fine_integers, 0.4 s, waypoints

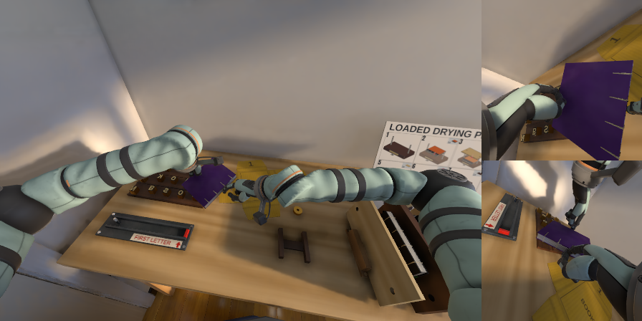R 451 -53 891, 2 19 -98, 81 57 13, 0, tips 27 66 80, 23 93 102, 5 34 53. L 524 72 921, -16 -2 -99, -97 -18 16, 0, tips 28 -65 80, 23 -91 102, 5 -34 54. Base. Head -8 32. Camera 183 -13 1317, 72 -12 -68, -14 -99 3
45108,-5313,89103,-13968,-27270,-2734,0,2728,6604,7960,2271,9279,10174,478,3410,5326,52413,7228,92053,23270,-19330,-1658,0,2764,-6528,7952,2304,-9097,10230,454,-3394,5383,0,0,0,-1403,5592

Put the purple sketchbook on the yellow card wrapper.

47316,-10921,87900,-13354,-27455,-2492,0,2808,6528,7992,2664,10887,9271,480,3412,5316,51940,3035,90474,22977,-19885,-1629,0,2763,-6521,7949,2543,-7461,10581,454,-3395,5373,-1,0,-2,-1377,5579
